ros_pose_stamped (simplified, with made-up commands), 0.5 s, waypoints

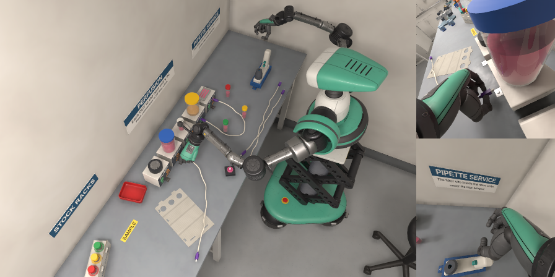R 550 -333 260, 15 34 -93, 91 -42 0, 16, tips 17 25 106, 17 69 108, 6 43 74, -10 40 66, -22 39 59. L 612 440 33, 22 -7 -97, 2 -100 8, 2, tips 18 -34 106, 18 -58 108, 6 -45 63, -10 -42 56, -22 -42 51. Base. Camera 38 1167 1594, 28 -48 -83, -88 -47 -3
right_pose: {position: {x: 0.5504, y: -0.3327, z: 0.2603}, orientation: {x: -0.826, y: -0.531, z: -0.158, w: 0.103}}
right_gripper: {position: 0.0158}
right_thumb: {thumb_x: 0.0167, thumb_y: 0.0252, thumb_z: 0.1063}
right_index: {index_x: 0.0170, index_y: 0.0687, index_z: 0.1078}
right_middle: {middle_x: 0.0064, middle_y: 0.0434, middle_z: 0.0737}
right_ring: {ring_x: -0.0099, ring_y: 0.0402, ring_z: 0.0660}
right_little: {little_x: -0.0216, little_y: 0.0389, little_z: 0.0594}
left_pose: {position: {x: 0.6117, y: 0.4398, z: 0.0328}, orientation: {x: 0.993, y: 0.013, z: 0.112, w: 0.039}}
left_gripper: {position: 0.0022}
left_thumb: {thumb_x: 0.0177, thumb_y: -0.0343, thumb_z: 0.1060}
left_index: {index_x: 0.0183, index_y: -0.0583, index_z: 0.1078}
left_middle: {middle_x: 0.0062, middle_y: -0.0448, middle_z: 0.0627}
left_ring: {ring_x: -0.0100, ring_y: -0.0425, ring_z: 0.0560}
left_little: {little_x: -0.0218, little_y: -0.0417, little_z: 0.0511}
base: {forward: 0.0000, left: 0.0000, turn_left: 0.000}

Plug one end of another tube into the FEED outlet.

right_pose: {position: {x: 0.5506, y: -0.3329, z: 0.2600}, orientation: {x: -0.826, y: -0.531, z: -0.158, w: 0.103}}
right_gripper: {position: 0.0159}
right_thumb: {thumb_x: 0.0161, thumb_y: 0.0248, thumb_z: 0.1062}
right_index: {index_x: 0.0167, index_y: 0.0686, index_z: 0.1080}
right_middle: {middle_x: 0.0064, middle_y: 0.0434, middle_z: 0.0738}
right_ring: {ring_x: -0.0100, ring_y: 0.0403, ring_z: 0.0660}
right_little: {little_x: -0.0209, little_y: 0.0397, little_z: 0.0586}
left_pose: {position: {x: 0.6244, y: 0.4401, z: 0.0328}, orientation: {x: 0.993, y: 0.017, z: 0.112, w: 0.038}}
left_gripper: {position: 0.0000}
left_thumb: {thumb_x: 0.0194, thumb_y: -0.0437, thumb_z: 0.1010}
left_index: {index_x: 0.0203, index_y: -0.0483, index_z: 0.1018}
left_middle: {middle_x: 0.0062, middle_y: -0.0447, middle_z: 0.0624}
left_ring: {ring_x: -0.0105, ring_y: -0.0419, ring_z: 0.0566}
left_little: {little_x: -0.0212, little_y: -0.0409, little_z: 0.0513}
base: {forward: 0.0001, left: 0.0000, turn_left: 0.000}
